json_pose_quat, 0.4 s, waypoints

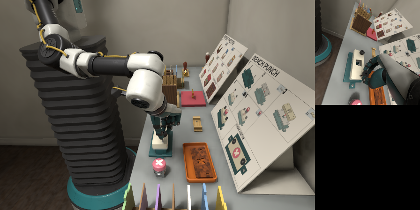R 432 -496 91, 0 0 -100, 47 88 0, 15, tips 15 32 124, 24 63 126, 6 61 124, -10 43 56, -22 42 51. Base. Camera 439 -998 460, -3 88 -47, 100 0 -7
{"arm": {"position": [0.432, -0.496, 0.091], "rotation": [0.001, -0.244, -0.970, 0.000], "gripper": 0.015, "thumb": [0.015, 0.032, 0.124], "index": [0.024, 0.063, 0.126], "middle": [0.006, 0.061, 0.124], "ring": [-0.010, 0.043, 0.056], "little": [-0.022, 0.042, 0.051]}, "base": [0.000, 0.000, 0.000]}

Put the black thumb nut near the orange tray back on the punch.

{"arm": {"position": [0.428, -0.498, 0.081], "rotation": [0.002, -0.227, -0.974, -0.002], "gripper": 0.000, "thumb": [0.017, 0.046, 0.120], "index": [0.022, 0.053, 0.122], "middle": [0.005, 0.057, 0.122], "little": [-0.021, 0.041, 0.051]}}
